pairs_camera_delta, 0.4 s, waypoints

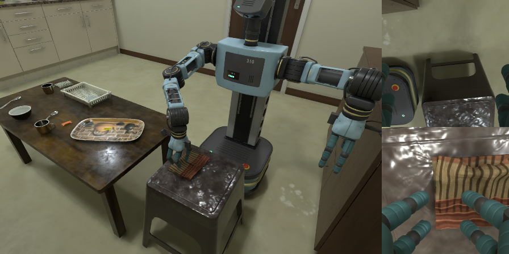R -49 141 936, -2 82 57, 56 -47 68, 33, tips 18 -24 132, 19 25 131, -19 24 131, -19 -25 131. L 422 78 644, -1 82 57, -61 44 -65, 112, tips 19 66 131, 19 -66 131, -19 -66 131, -19 66 131. Camera 705, 1 -82 -57

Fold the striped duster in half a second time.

R: position x=+4 y=+54 z=+34 rotation rx=-0.3 ry=+0.1 rz=-0.3 thumb thumb_x=+0 thumb_y=+0 thumb_z=+0 index index_x=+0 index_y=+0 index_z=+0 middle middle_x=+0 middle_y=+0 middle_z=+0 ring ring_x=+0 ring_y=+0 ring_z=+0 | L: position x=+0 y=+0 z=+0
